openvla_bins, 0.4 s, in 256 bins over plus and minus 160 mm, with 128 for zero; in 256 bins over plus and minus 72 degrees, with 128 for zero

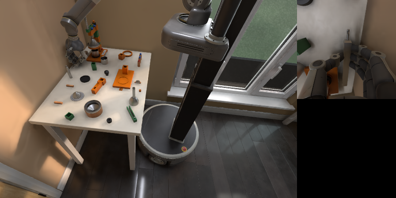R -531 -292 1053, -21 62 76, -97 -21 -10, 14, tips 0 -18 174, 30 19 177, 0 19 177, -30 19 177. Base. Camera 1426, 8 -67 -74

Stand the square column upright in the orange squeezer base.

128 126 125 128 128 128 0 128 128 128 128 128 128 128 128 128 128 128 128 128 128 128
